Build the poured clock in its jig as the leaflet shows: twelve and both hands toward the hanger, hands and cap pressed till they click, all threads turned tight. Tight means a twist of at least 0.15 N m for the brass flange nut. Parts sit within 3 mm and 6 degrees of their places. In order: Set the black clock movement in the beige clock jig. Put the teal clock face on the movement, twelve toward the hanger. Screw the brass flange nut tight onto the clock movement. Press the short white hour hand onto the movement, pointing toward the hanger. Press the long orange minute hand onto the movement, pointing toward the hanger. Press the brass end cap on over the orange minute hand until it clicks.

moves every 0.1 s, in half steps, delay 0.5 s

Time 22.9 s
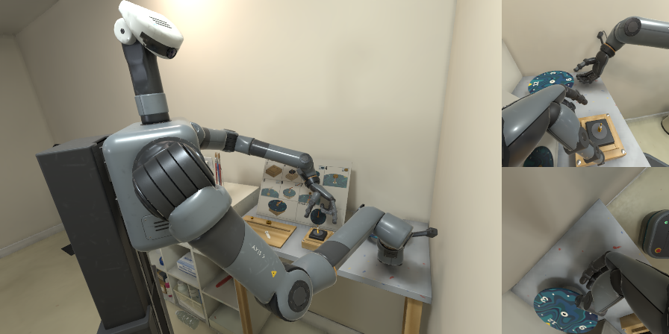C517 R601631423539524589491597478021t517528624i525565625m506565625r486566621e505590344 L554622458466581453411489544061t516507623i528401625m506457575r487459566e469546508

Lt501505499i501495499
Lt501504499i501496499
Lt500503499
hold
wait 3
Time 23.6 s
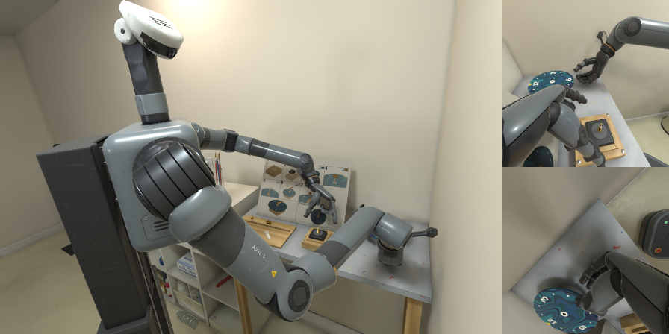C517 R601631423539524589491597478021t517528624i525565625m506565625r486566621e505590344 L554623458466581453411489544067t517511623i529397625m506457575r487459566e469546508

hold
R499502518500498500500 L479506515502498496500t500493502i500502501
R497504536500496500500t500503500i500498500m500497500r500497500 L457512533506494492500t500487502i499507501
R499502542t500503499m500498499r500496500 L432520550512490488500t500484499i499511501
R503504538500498500500t500510498i500495499m500497499 L414526563519490485500t500488495i499512499
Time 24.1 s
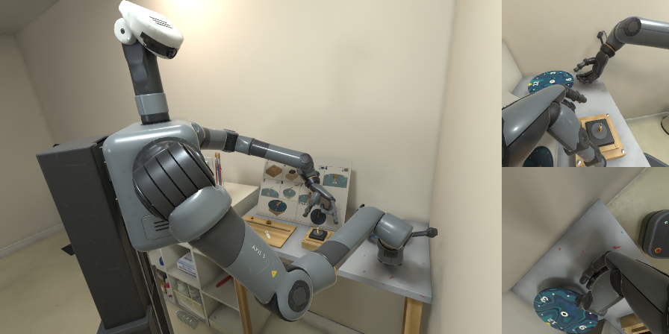C517 R601631423539524589491597478021t517528624i525565625m506565625r486566621e505590344 L554623458466581453411489544070t517513622i529395624m506457575r487459566e469546508

R509504534t500501500i500499500m500499500 L404530569523490481500t500490489i499511494
R511506526t500505499i500497499m500498500r500495500 L400532569527492479500t500488486i499512488
R508504514t500498501i500500501r500497500 L402532569531498481500t500489489i499512486
Rt500502501i500497501m500495500r501494500 L404532567533502483500t500489494i499510490
